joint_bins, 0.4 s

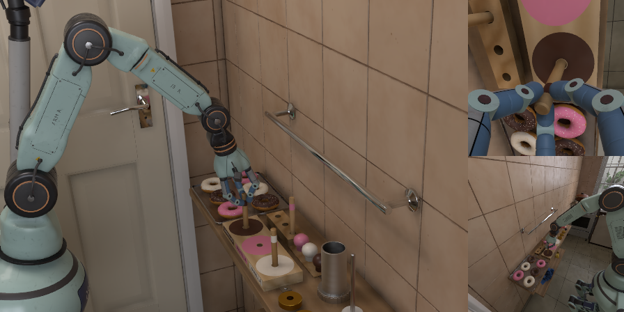R joints -4 13 113 0 29 -148, 474 41 118, 25 4 -97, -85 48 -21, 9, tips 0 -12 146, 11 6 145, -12 6 146. Torso joints 189. Base. Camera 233 -1442 903, 14 90 -40, 98 -18 -7

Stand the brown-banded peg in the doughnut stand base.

128 128 128 128 128 128 31 128 116 132 141 135 134 114 136 134 128 128 128 128
